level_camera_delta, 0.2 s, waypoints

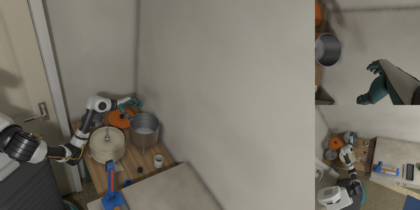R -41 1002 1046, 79 59 -17, 34 -19 92, 83, tips 15 -2 124, 21 95 126, 4 98 125, -12 95 122, -28 95 107. Base. Camera 1390, 5 67 74, 100 -8 0

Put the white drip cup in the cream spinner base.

R525541493519514511490t500505500i500496500m500494500r500497500l500499500 B500500500
